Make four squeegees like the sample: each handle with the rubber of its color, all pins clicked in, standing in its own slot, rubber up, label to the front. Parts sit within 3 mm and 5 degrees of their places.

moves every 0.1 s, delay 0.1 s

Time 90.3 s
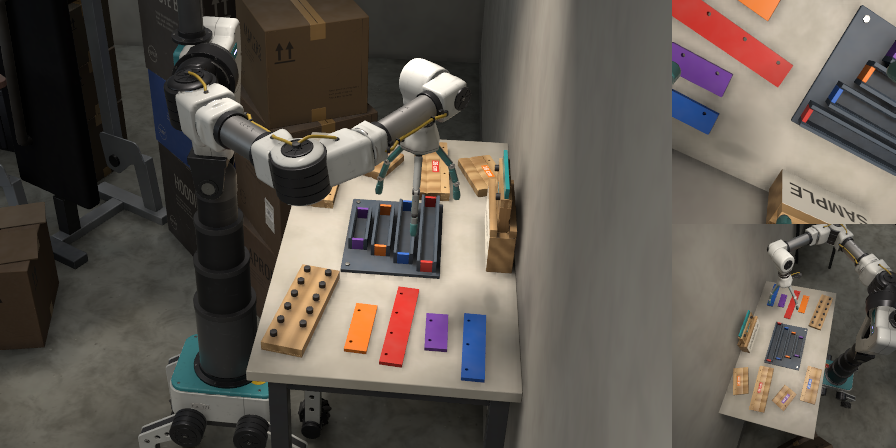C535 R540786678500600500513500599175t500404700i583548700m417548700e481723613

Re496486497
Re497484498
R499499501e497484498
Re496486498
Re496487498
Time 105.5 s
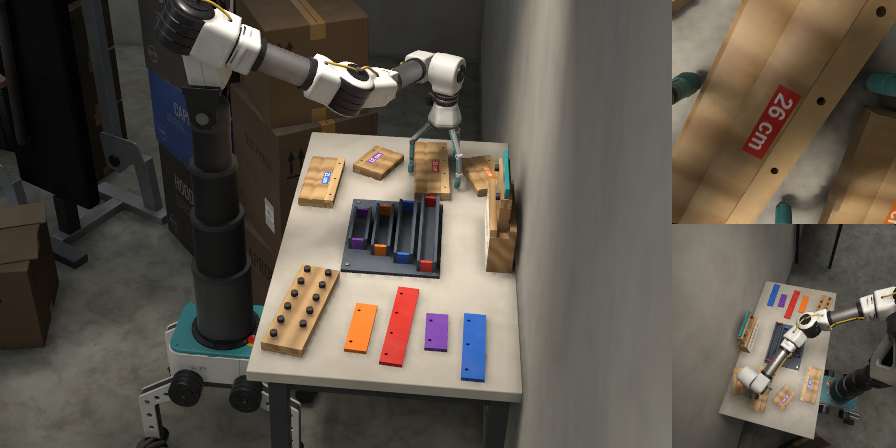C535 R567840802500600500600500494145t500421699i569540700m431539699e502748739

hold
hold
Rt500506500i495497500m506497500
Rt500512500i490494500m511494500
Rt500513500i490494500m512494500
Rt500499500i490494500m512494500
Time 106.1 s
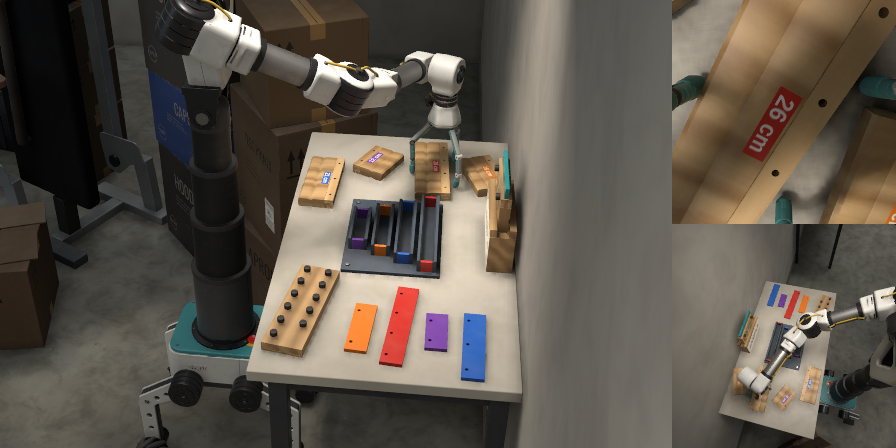C535 R567841802500600500600500494129t500428699i562536699m439535699e502748739

Ri489494500m512493500
Ri489494500m511493500
Ri489494500m511493500
Ri491494500m505497500
Ri496497500m504497500
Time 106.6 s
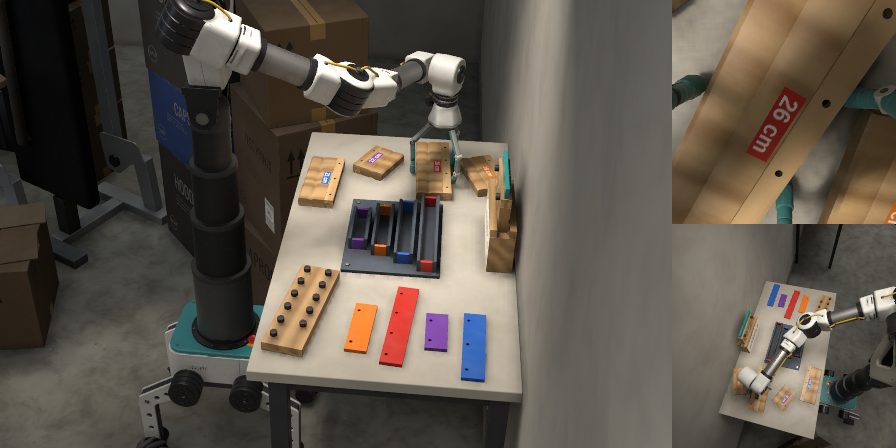C535 R567841802500600500600500494106t500425699i545527699m456526699e502748739

Rt500502500i499499500m501499500
Rt500507501i494496500m507495500
Rt500512501i488492499m513492499
Rt500516501i482489498m518489498
Ri485489498
R499498501t500518501i486488498m514488498
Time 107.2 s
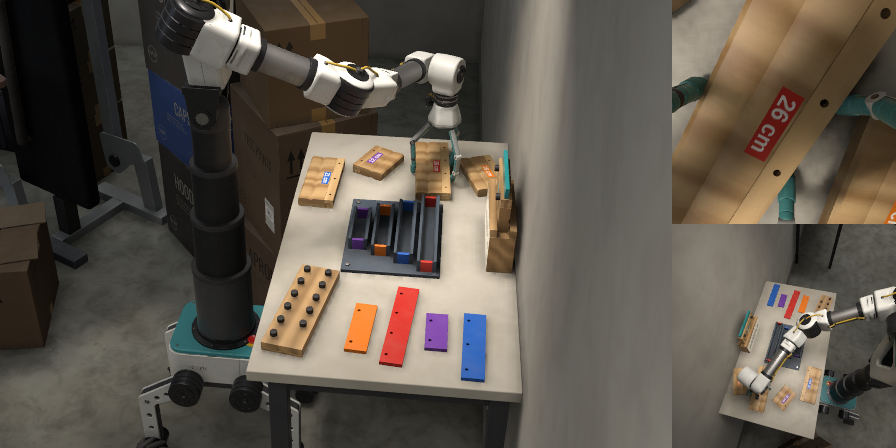C535 R567841802500600500600500494092t500428699i535525699m465525699e502748739

R498496501
R498490501
R499481501
R500473500i493489498m508487498
R499468500
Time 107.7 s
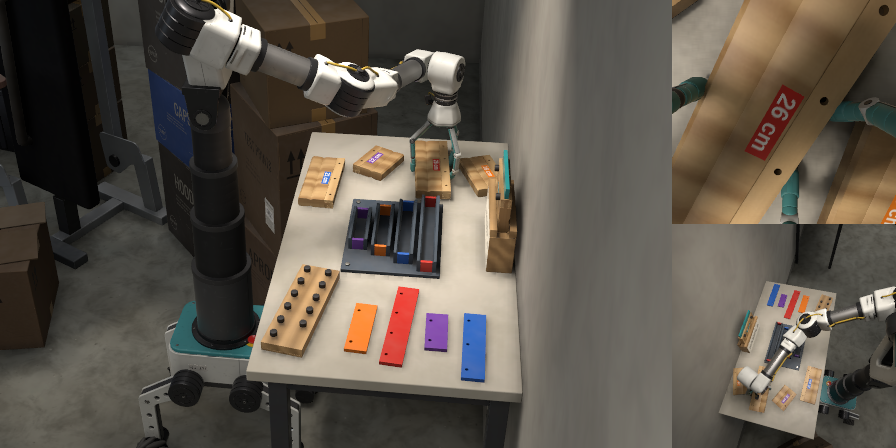C535 R567839802500600500600500494089t500428699i532524699m468525699e503748738

R499468501e507486492
R498473501e507487494
R499480500m507486498
hold
hold
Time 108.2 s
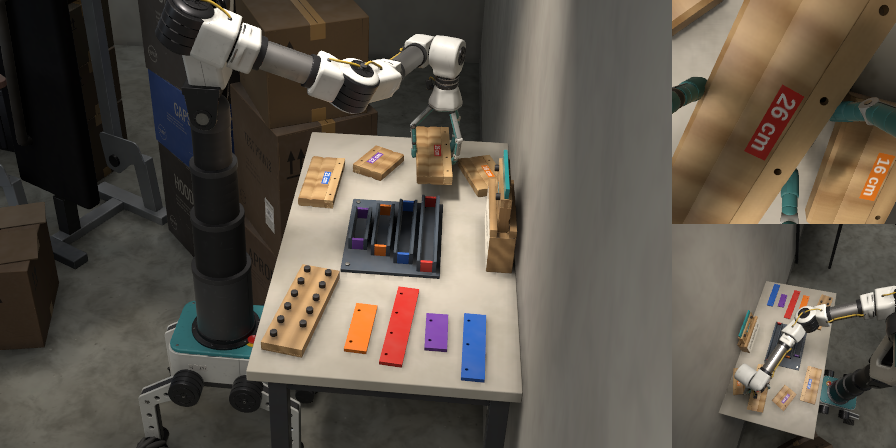C535 R567828802500600500600499494089t500428699i532524699m468524699e505743734

Ri494488498m507485498
hold
hold
B496500500
B483500500
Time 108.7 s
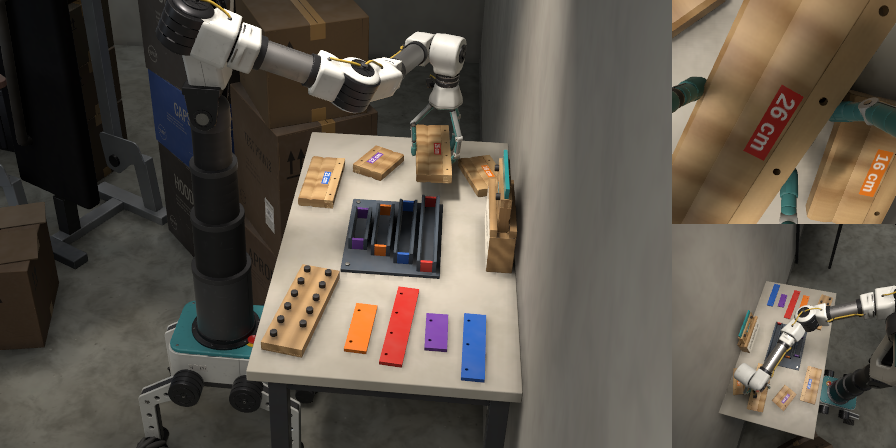C535 R567827802500600500600500494088t500428699i532524699m468524699e505743734

Ri495488499m506485498 B468500500
B457500500
B456500500
B463500500
Ri496488499m506485498 B478500500
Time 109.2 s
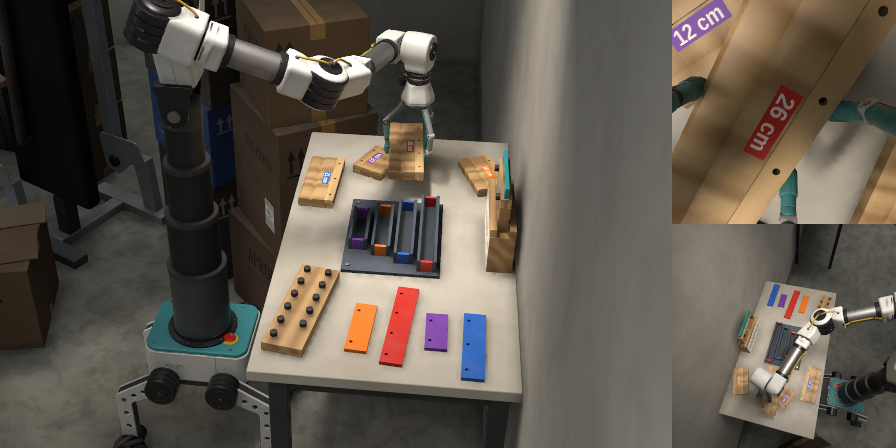C535 R546826805501600500600499494088t500427699i532524699m468523699e485743736

hold
hold
hold
Rt500519501i497488498m505484498
hold
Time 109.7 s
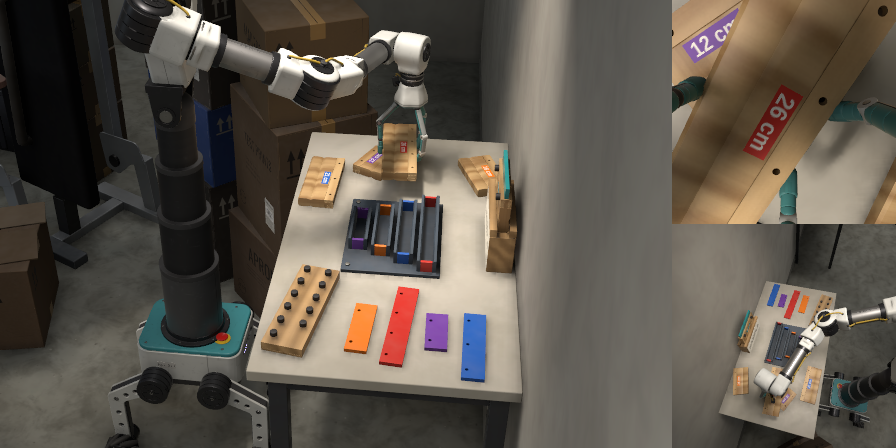C535 R545827805500600500600500494089t500427699i532524699m468523699e483743737

hold
R499498501
Ri498488499
hold
hold
hold
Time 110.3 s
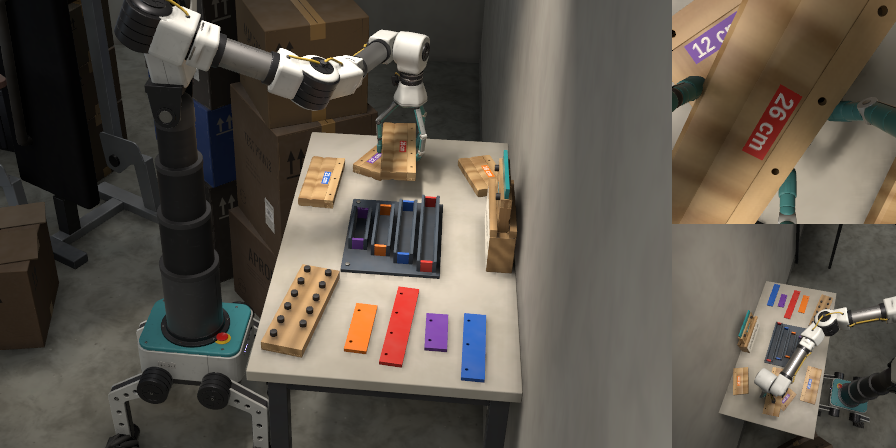C535 R545827805500600500600500494089t500427699i532523699m468523699e483743737

R497497497500496500500i499488499
R495496493500490500500
R491495485500479500500
R487493478500470501500
R483491471500460501500
R481490467500454501500e501491455
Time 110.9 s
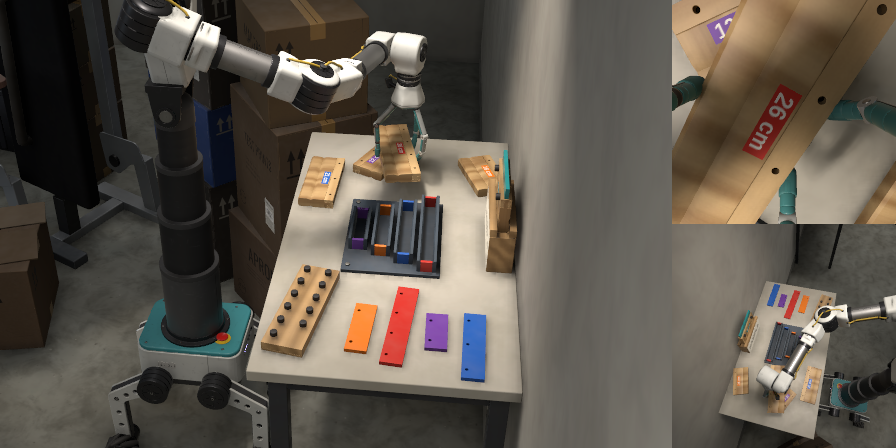C535 R543826801501600500599499513089t500426699i532523699m468523699e484743730

R479491464500451501500e500489453
R478492463500449501500i499487499m504486498e498488453
R479493463500449501500e496488455
R479495463499448501500e494488457
R478496464499448501500e493488459
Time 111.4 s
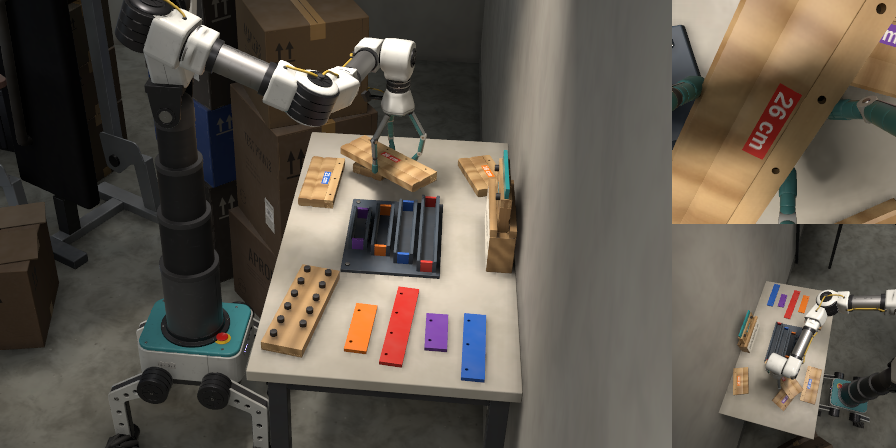C535 R535823786501600501569499573089t500426699i533522699m468522699e483739711

R479497464499448501500e492487460
R479497464499449501500e491487462
R479498464499449501500e489487462
R479498463499449501500e488485462
R479498464500448501500e486485462
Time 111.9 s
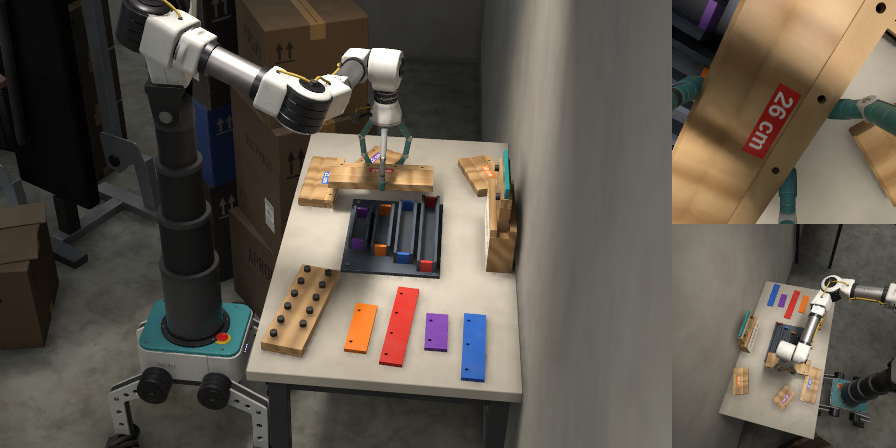C535 R527823771500600500503500600089t500426699i533522699m468522699e479734694

R478498463499448501500e485485463
R478498463499449500500e483485463
R477498461499449500500e481486463
R476498458499449500500e478484461
R474498454499450501500e474484459
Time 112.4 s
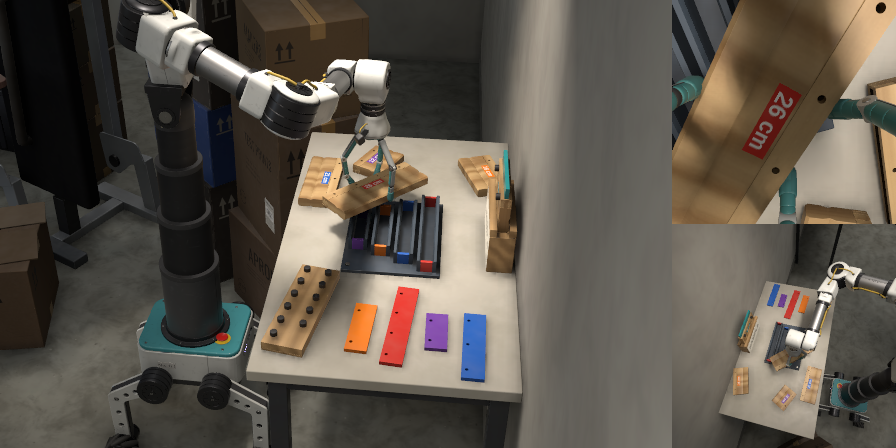C535 R517823754500600500430500571089t500426699i533522699m468522699e471727675

R473500453499452501500e471484459
R475505457499459500500e472490465
R479509465499466500500e475493471
R485514477499477499500e483501483
R491515487499487499500e490503491
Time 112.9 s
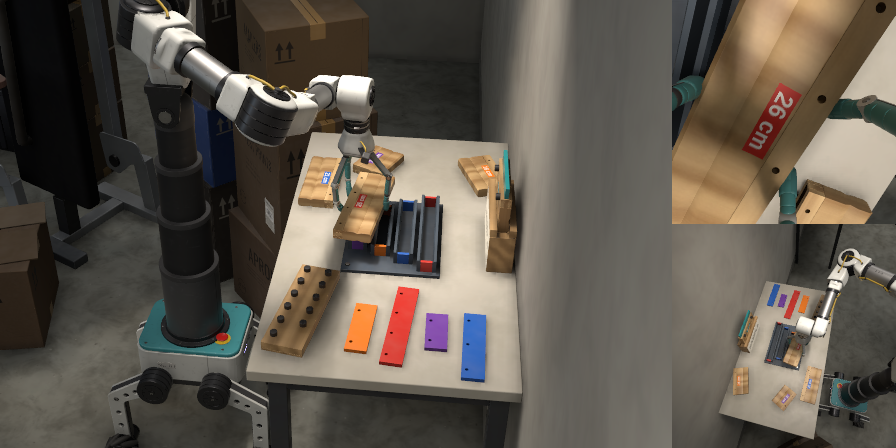C535 R508825736500600500402500519089t500426699i533522699m468522699e461723662

R495512495
R498508499499498499500
hold
hold
hold
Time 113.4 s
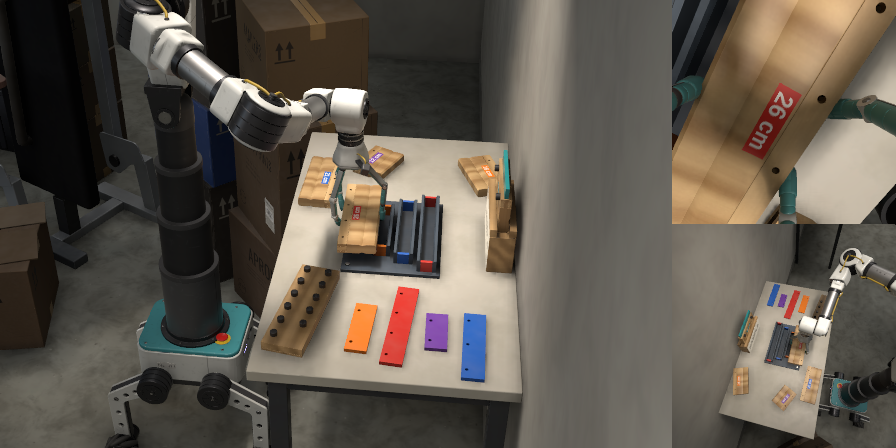C535 R506830734501600499401501511089t500426699i533522699m468522699e460725662

hold
R499498501500500500500t500510501i499494499m502493499
Rt500501500i499500500m500500501
R499497501t500499500i501500500m499501500
R499496501t500499500i502501500m498501500
R499495501t500498500i503501500m498500499
R499493501t500498500i503501500m497501500
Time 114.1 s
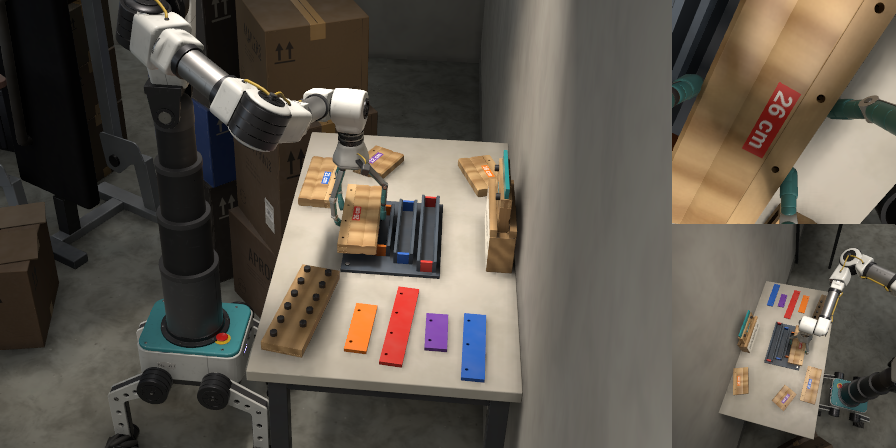C535 R506829734501600499401501511093t500424699i534524699m467524699e460725662

R499488501t500493500i513505500m487505500
R500483501t500489500i526511499m473511500
R500479501t500486501i531515500m468514500
R499479501t500492501i520510500m479510500
R498484501t500498501
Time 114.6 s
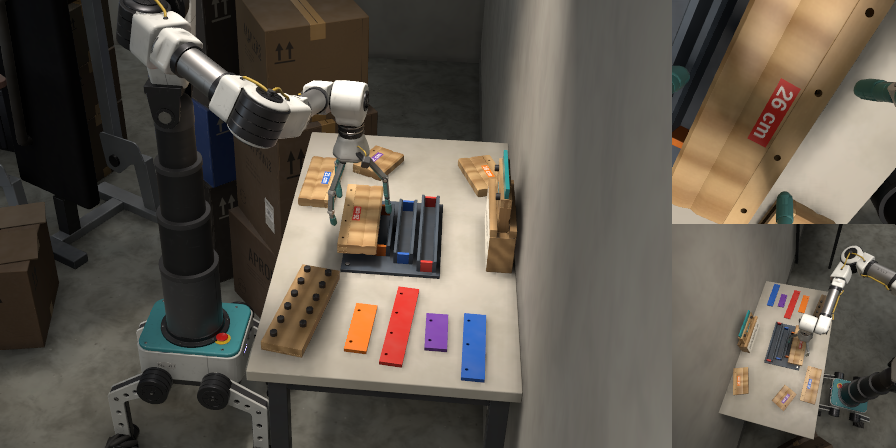C535 R506824734501600499401501511146t500409699i564537699m436537699e459722661

Rt500503500m499500500
Rt500504500
Rt500504500
Rt500504500
Rt500504500
Rt500504500
Rt500504500
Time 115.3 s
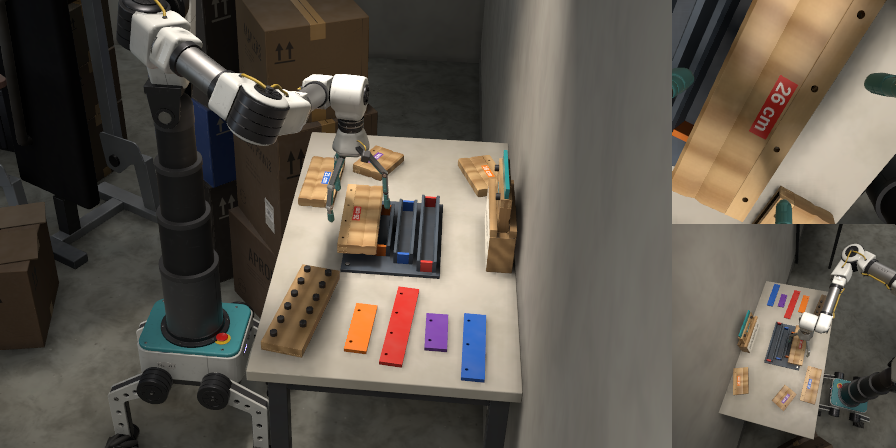C535 R506821734501600499401501511146t500417700i567539700m433539699e459721660

Rt500504500
Rt500504500
R498499501500500498500t500504500i495497500m505497500
R496499502499500494500t500508500i490494500m510494500
R490500501498500487500t500511500i490494500m511494500
R484501502498499478500t500511500i490494500m511494500
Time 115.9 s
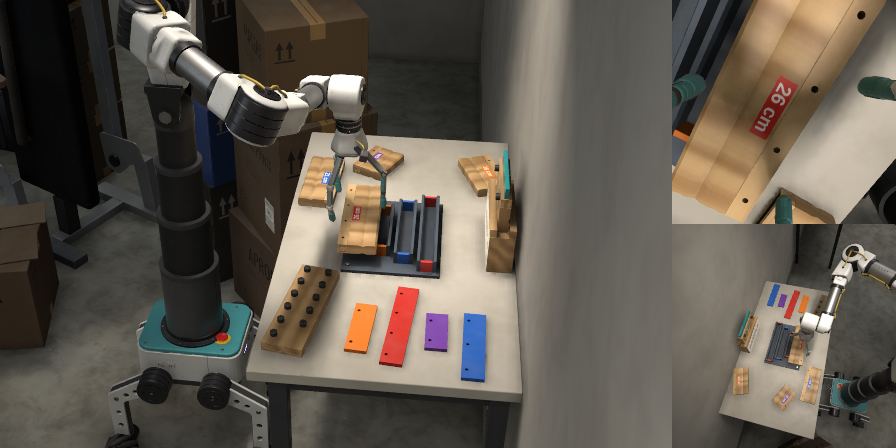C535 R506821733507600498401507511125t500428700i559534699m442533699e458722659

R479502502497499470500t500511500i489494500m511494500
R475502504497499465500t500511500i489494500m511494500
R474503505497499462500t500511500i489494500m511494500
R475504506498499460500t500511500i490494500m511494500
R476507505498499460500t500512500i490494500m510494500
